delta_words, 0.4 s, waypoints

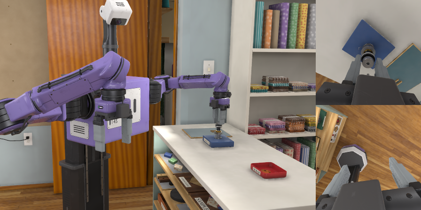R -120 274 953, 0 100 0, -61 0 -80, 94. L 316 385 1756, 0 100 0, -62 0 79, 34. Base. Camera 506, 0 17 99, 100 -1 0

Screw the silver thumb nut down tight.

R right 0 L down 1 ccw 63 B500500500
